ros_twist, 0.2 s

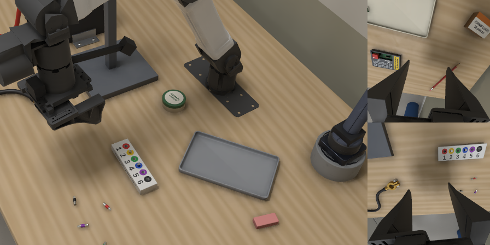R 399 -297 116, -7 -1 -100, -5 100 -1, 75. L 397 297 109, -1 0 -100, 2 100 0, 75. Camera 715 339 849, -45 -51 -74, -81 58 8

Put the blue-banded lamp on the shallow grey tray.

right_twist: {linear: {x: 0.000, y: 0.000, z: 0.000}, angular: {x: 0.00, y: 0.00, z: 0.00}}
right_gripper: {position: 0.075}
left_twist: {linear: {x: 0.000, y: 0.000, z: 0.000}, angular: {x: 0.00, y: 0.00, z: 0.00}}
left_gripper: {position: 0.075}
